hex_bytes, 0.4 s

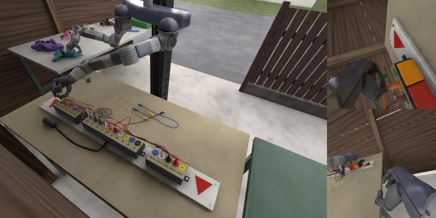R -650 562 1152, 58 57 -58, -71 0 -70, 11, tips 18 28 106, 18 65 108, 7 43 75, -10 41 66, -22 39 59. L -560 586 658, -7 45 -89, 100 0 -7, 2, tips 20 -34 106, 18 -56 108, 6 -45 63, -10 -43 56, -22 -42 51. Base. Camera 1482, 4 70 72, 100 -6 0

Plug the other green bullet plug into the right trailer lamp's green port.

800800800800800800E1C8008008008008008008008008008008008008008008008187F68017EE7CD824FFF800800800800800800800800800800800800800800800800800800
